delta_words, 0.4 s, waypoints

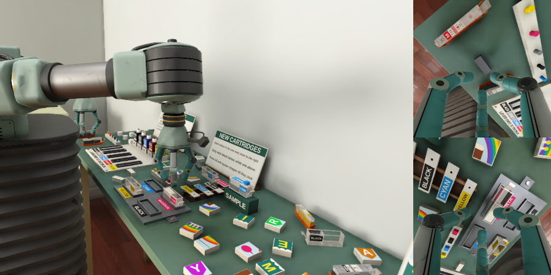R -71 325 765, 3 100 -2, -84 2 -55, 44, tips 0 -30 147, 26 15 147, -26 15 147. L -508 341 1263, 5 100 -8, 83 0 56, 32, tips 0 24 146, 21 -12 146, -21 -12 146. Base. Camera 390, 1 26 97, 100 -5 0

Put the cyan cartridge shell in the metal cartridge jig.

R right 81 up 2 away 143 tipaway 1 cw 5 tipleft 2 open 2t500500500i501500500m499500500 L down 1 away 1 tipaway 0 open 1t500500500i500500500m500500500 B500500500
